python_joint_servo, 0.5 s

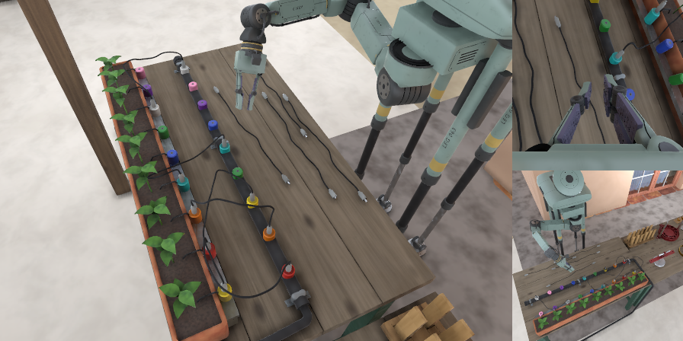R joints 106 98 -81 113 -50 68 -72, 613 -208 114, 37 50 -78, 92 -30 25, 20. Torso joints 610. Base. Camera 932 579 841, -26 -57 -78, -91 41 0
arm.servo_j([1.848, 1.718, -1.407, 1.979, -0.876, 1.190, -1.263])
arm.gripper.move(0.020)
torso.move(0.610)
base.move(0.000, 0.000, 0.000)

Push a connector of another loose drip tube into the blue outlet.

arm.servo_j([1.950, 1.778, -1.417, 2.062, -1.322, 1.579, -1.421])
